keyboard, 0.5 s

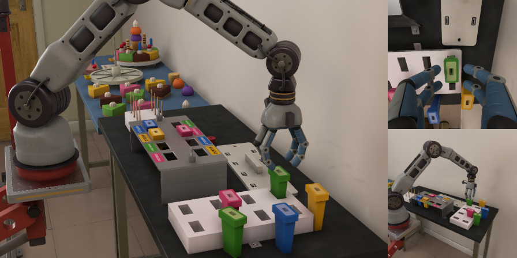R 204 567 1305, 1 100 0, 95 -1 30, 43, tips 18 -29 146, 18 30 147, -18 30 147, -18 -29 147. Camera 698, 0 35 94, 100 1 0

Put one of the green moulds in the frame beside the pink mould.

> a1 f27 w1 x1
